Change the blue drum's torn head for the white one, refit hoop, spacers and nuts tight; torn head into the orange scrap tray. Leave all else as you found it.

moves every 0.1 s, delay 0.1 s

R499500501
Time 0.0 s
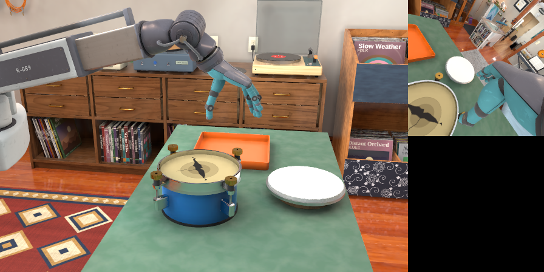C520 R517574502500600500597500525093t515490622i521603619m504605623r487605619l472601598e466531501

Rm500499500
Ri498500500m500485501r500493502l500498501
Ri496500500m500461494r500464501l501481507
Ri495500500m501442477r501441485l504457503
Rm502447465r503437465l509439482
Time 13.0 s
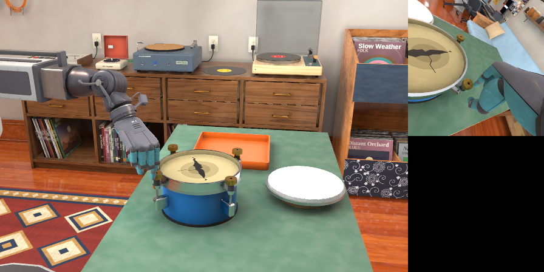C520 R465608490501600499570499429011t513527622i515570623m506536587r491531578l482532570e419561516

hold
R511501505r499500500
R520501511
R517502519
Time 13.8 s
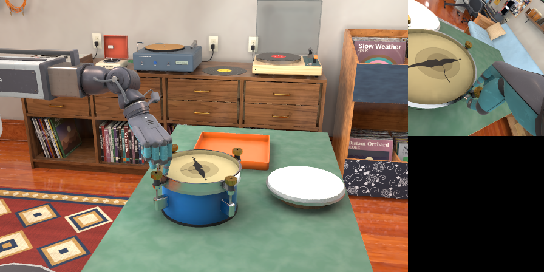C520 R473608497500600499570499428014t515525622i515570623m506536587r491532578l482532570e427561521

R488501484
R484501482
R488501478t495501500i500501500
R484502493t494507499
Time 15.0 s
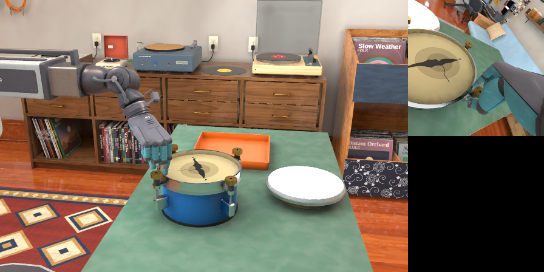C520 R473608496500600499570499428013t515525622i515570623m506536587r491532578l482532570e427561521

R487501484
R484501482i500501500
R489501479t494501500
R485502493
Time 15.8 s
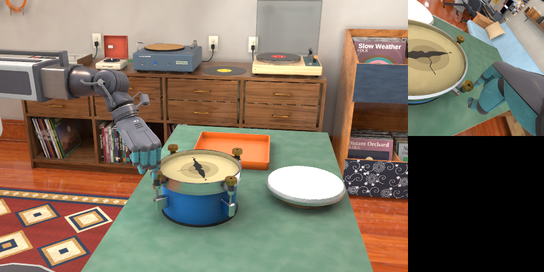C520 R467608491501600499570499429012t513526622i515570623m506536587r491532578l482532570e421560517

R511502521
R515501505i500496500
R520501486
R506501481i500499500
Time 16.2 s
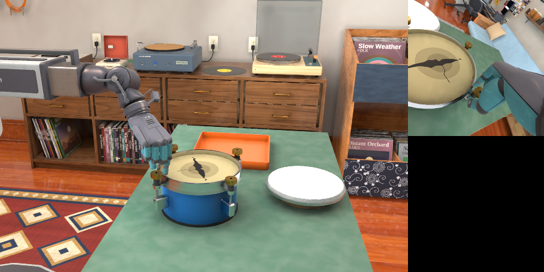C520 R473608496500600499570499428013t515526622i515570623m506536587r491532578l482532570e427560521

R487501484
R484501482i500501500
R489501478t494501500
R485502493t493506499
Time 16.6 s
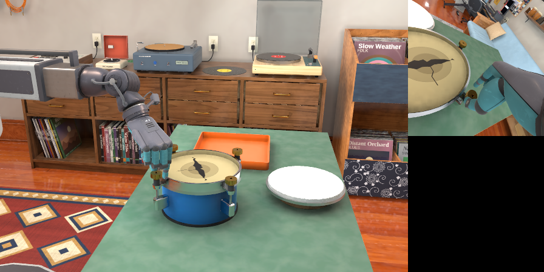C520 R472608489500600500570500429019t520519623i515569623m506536587r491532578l482532570e426560515

R480502512t496510498
R494501519t500504499
R513501516t501501500
R517501519t502499500
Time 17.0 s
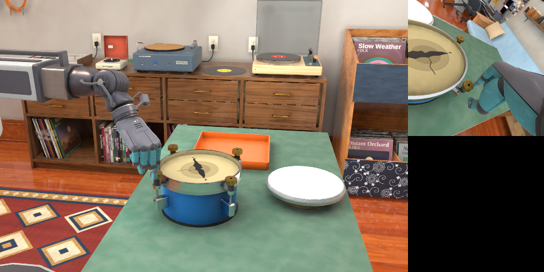C520 R467608491501600499570499429012t513526622i515570623m506536587r491532578l482532570e421560517

R511501521
R515501505i501496500
R520502486
R506502481i500499500
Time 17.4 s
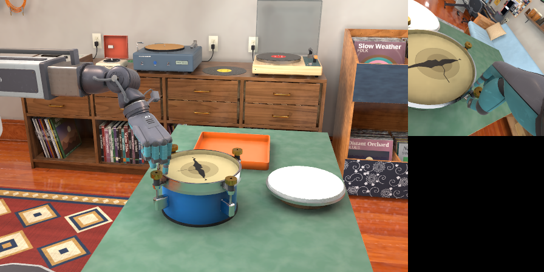C520 R473608496500600499570499429014t515525622i515571623m506536587r491532578l482532570e427560521

R487501484
R484500482
R489501479t495502500
R485502494t494507499
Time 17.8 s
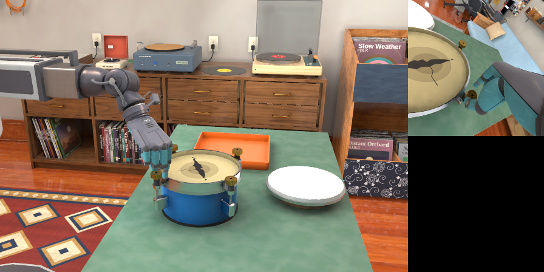C520 R472608489500600500570500429019t520519623i515570623m506536587r491532578l482532570e426560515

R479502512t496510499
R484501514t499504499
R494501506t501501500
Rt501499500
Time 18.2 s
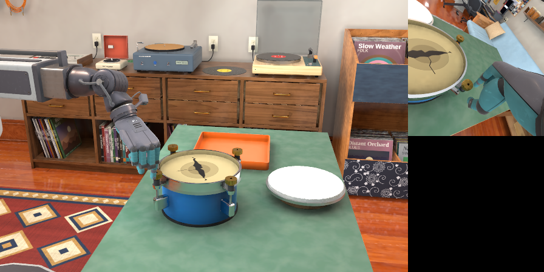C520 R465608490501600499570499429012t514526622i515570623m506536587r491532578l482532570e419560516

hold
R502501501
R510501505
R519502511
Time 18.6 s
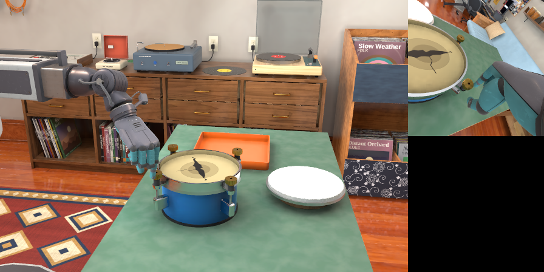C520 R466608491500600499570499429013t514525622i515570623m506536587r491532578l482532570e419560517

R517502519
R511502522
R514501506
R519501487i501495499
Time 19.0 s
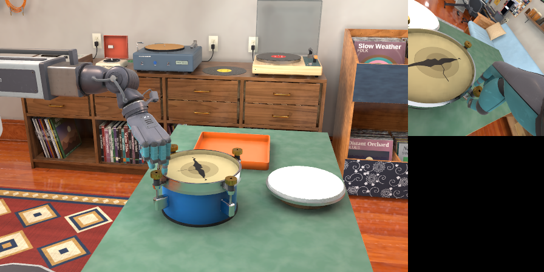C520 R472608497500600499570499428014t514525622i515571623m506536587r491532578l482532570e425560522

R507501481i500499500
R488501484
R484501482
R488502479
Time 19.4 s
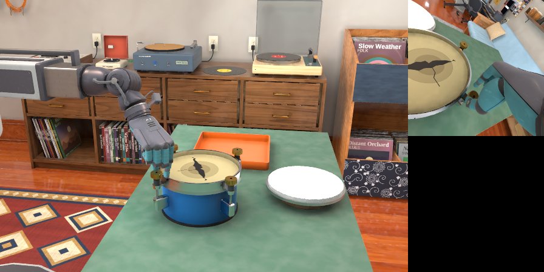C520 R472608491500600500570500429015t519523622i515570623m506536587r491532578l482532570e427560517

R485502494t495505499
R481502513t497508499
R494501520t500503500
R513501516t501501500
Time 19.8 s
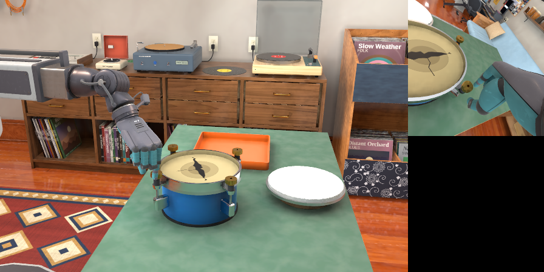C520 R466608490501600499570499429013t514525622i515570623m506536587r491532578l482532570e421560516

R517501519t501499500
R512501521t501499500
R515501506i501495500
R520502487i501494499
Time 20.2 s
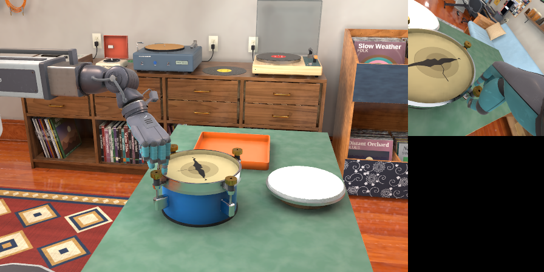C520 R472608497500600499570499428014t515525622i515572623m506536587r491532578l482532570e425560522

R507502481i500499500
R488501486
R484503495
R491505501500503500500t496501500
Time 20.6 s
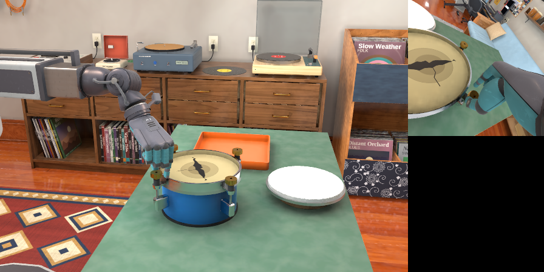C520 R472608491500600500570499429014t518524622i515570623m506536587r491532578l482532570e427560517

R497505502500516501500
R499503501500530501500
R500501500500538500500
R500501500499540500500
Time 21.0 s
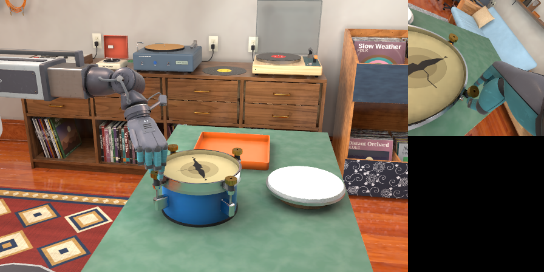C520 R471609492500600500546500411013t515525622i515570623m506536587r491532578l482532570e429561521

R501501500499540501500
R501501501500537501500
R501500501500523501500
R500500500500509501500
